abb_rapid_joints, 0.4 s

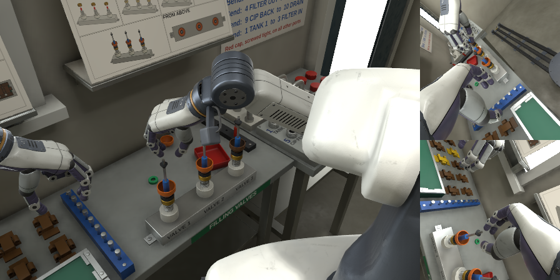R joints 84 -2 -60 97 64 -82 10, 453 194 1044, 24 5 -97, 21 97 10, 21, tips 15 29 124, 24 65 125, 6 65 125, -10 40 66, -21 39 60. L joints 85 101 -58 118 128 -84 -38, 339 381 1038, 0 0 -100, -48 88 0, 53, tips 15 -13 124, 24 -81 125, 7 -81 125, -10 -40 66, -21 -39 60. Torso joints 589. Base. Camera -88 152 1484, 79 -6 -61, -8 -100 0
T_ROB_R: MoveAbsJ [84.2,-1.7,-60.1,96.9,64.4,-81.8,10.1], vmax, fine, tool0;
T_ROB_R: g_MoveTo 20.7;
T_ROB_R: Set_thumb [15.1,29.2,124.3];
T_ROB_R: Set_index [23.6,64.7,125.2];
T_ROB_R: Set_middle [6.0,65.1,125.4];
T_ROB_R: Set_ring [-9.7,40.2,65.9];
T_ROB_R: Set_little [-21.4,39.1,59.9];
T_ROB_L: MoveAbsJ [84.7,101.5,-58.0,118.3,128.1,-84.0,-37.8], vmax, fine, tool0;
T_ROB_L: g_MoveTo 53.0;
T_ROB_L: Set_thumb [15.3,-12.8,124.2];
T_ROB_L: Set_index [23.6,-80.9,125.2];
T_ROB_L: Set_middle [6.6,-80.7,124.9];
T_ROB_L: Set_ring [-10.0,-40.1,66.3];
T_ROB_L: Set_little [-20.9,-38.9,59.6];
Set_torso [589.0];
Set_base [0.0,0.0,0.0];

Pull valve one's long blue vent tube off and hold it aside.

T_ROB_R: MoveAbsJ [86.6,-1.9,-63.7,95.1,66.0,-77.6,10.7], vmax, fine, tool0;
T_ROB_R: g_MoveTo 21.5;
T_ROB_R: Set_thumb [14.6,28.3,124.6];
T_ROB_R: Set_index [23.5,64.7,125.5];
T_ROB_R: Set_middle [6.0,65.2,125.5];
T_ROB_R: Set_ring [-9.8,40.7,66.2];
T_ROB_R: Set_little [-21.2,39.1,60.0];
T_ROB_L: MoveAbsJ [84.7,101.4,-57.8,118.2,128.1,-84.2,-37.6], vmax, fine, tool0;
T_ROB_L: g_MoveTo 53.4;
T_ROB_L: Set_thumb [15.4,-12.6,124.2];
T_ROB_L: Set_index [23.6,-81.1,125.2];
T_ROB_L: Set_middle [6.8,-80.6,124.9];
T_ROB_L: Set_ring [-10.1,-40.2,66.5];
T_ROB_L: Set_little [-20.6,-38.8,59.8];
Set_torso [587.8];
Set_base [0.0,0.1,0.0];
